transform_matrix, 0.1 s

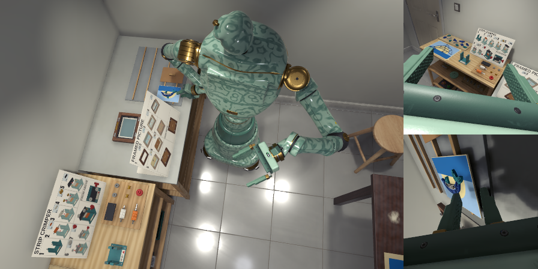R 9 -377 34, 14 -78 -60, -10 60 -80, 30. L 494 137 609, 67 -72 -19, -74 -65 -14, 110. Base. Camera 740 141 1659, -30 -17 -94, -32 94 -7
right matrix: -0.985 -0.102 0.138 0.009 -0.172 0.596 -0.784 -0.377 -0.002 -0.796 -0.605 0.034; gripper: 0.030
left matrix: 0.020 -0.744 0.668 0.494 -0.236 -0.653 -0.720 0.137 0.972 -0.143 -0.189 0.609; gripper: 0.110
base: 0.000 0.000 0.000

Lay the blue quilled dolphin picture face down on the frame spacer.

right matrix: -0.985 -0.087 0.149 0.010 -0.172 0.541 -0.823 -0.381 -0.009 -0.836 -0.548 0.040
left matrix: 0.021 -0.744 0.668 0.494 -0.236 -0.653 -0.720 0.137 0.972 -0.143 -0.189 0.609
